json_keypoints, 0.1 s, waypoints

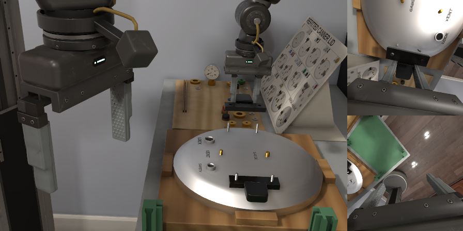R 502 -329 335, 0 0 -100, 0 -100 0, 110. L 443 319 148, 0 0 -100, -89 -46 0, 42. Base. Camera 777 -625 567, -45 78 -43, 86 50 2
{"right": {"points": [502.6, -329.5, 455.1, 502.4, -264.5, 335.1, 502.4, -394.5, 335.1]}, "left": {"points": [443.1, 319.2, 268.2, 415.2, 304.2, 148.3, 470.5, 333.1, 148.0]}, "base": [0.0, 0.0, 0.000]}

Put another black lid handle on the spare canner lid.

{"right": {"points": [501.7, -330.0, 455.6, 501.7, -265.0, 335.7, 501.7, -395.0, 335.6]}, "left": {"points": [442.8, 319.1, 268.3, 419.5, 306.6, 148.4, 465.8, 331.3, 148.3]}, "base": [0.1, 0.0, 0.000]}
